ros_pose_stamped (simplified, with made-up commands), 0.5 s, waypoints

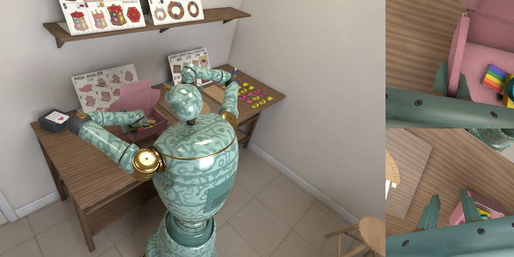R 406 -219 1046, 4 1 -100, -67 74 -2, 35. L 508 94 901, 54 0 -84, 0 -100 0, 9. Base. Camera -419 584 1819, 52 -57 -64, -66 -74 13
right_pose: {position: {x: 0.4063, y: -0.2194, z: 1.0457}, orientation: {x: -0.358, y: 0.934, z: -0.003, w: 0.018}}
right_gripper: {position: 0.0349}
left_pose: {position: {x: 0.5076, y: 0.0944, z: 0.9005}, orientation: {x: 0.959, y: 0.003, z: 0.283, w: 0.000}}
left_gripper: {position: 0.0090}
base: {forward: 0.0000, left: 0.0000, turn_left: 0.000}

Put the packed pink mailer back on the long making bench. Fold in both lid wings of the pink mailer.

right_pose: {position: {x: 0.4482, y: -0.2099, z: 1.0357}, orientation: {x: -0.622, y: 0.783, z: 0.001, w: 0.013}}
left_pose: {position: {x: 0.5529, y: 0.1076, z: 0.8455}, orientation: {x: 0.959, y: 0.003, z: 0.282, w: 0.003}}
left_gripper: {position: 0.0000}
base: {forward: 0.0000, left: 0.0005, turn_left: 0.000}
